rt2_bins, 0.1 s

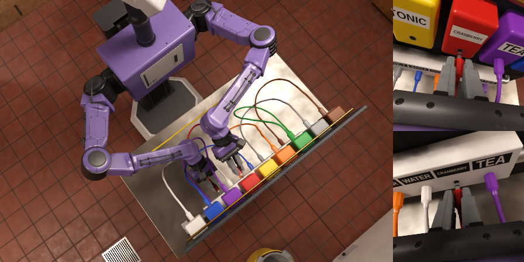R 611 -135 110, 82 -2 -57, -5 -100 -4, 15. L 614 -42 275, 81 -12 -57, -4 -99 14, 15. Base. Camera 593 -210 1345, -17 13 -98, 64 77 -1

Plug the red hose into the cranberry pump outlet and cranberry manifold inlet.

0 132 128 128 128 128 128 255 132 128 128 128 128 128 254 128 128 128
